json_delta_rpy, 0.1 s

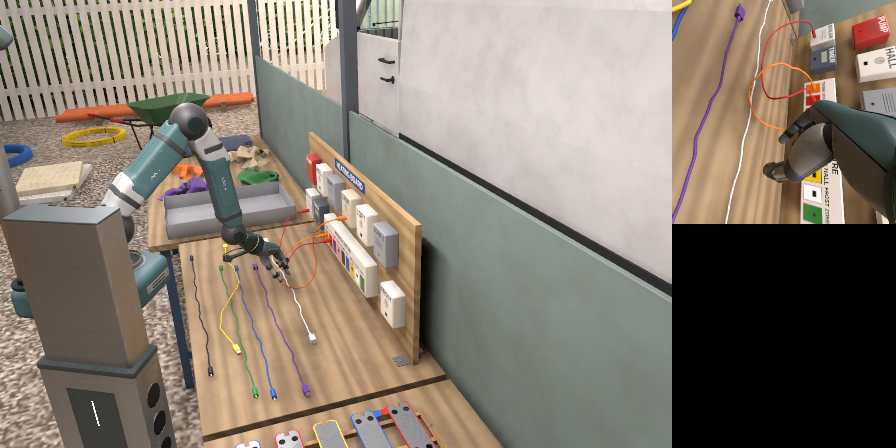R 400 -338 114, -8 -52 -85, 99 -15 0, 24, tips 15 17 125, 15 68 126, 6 44 74. Base. Camera -1081 -852 964, 89 20 -40, 20 -98 -4

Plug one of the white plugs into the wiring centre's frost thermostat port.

{"arm": {"grip": 0.20, "thumb": {"thumb_x": 0.1, "thumb_y": -6.6, "thumb_z": 0.0}, "index": {"index_x": 0.0, "index_y": -2.0, "index_z": 0.0}}}
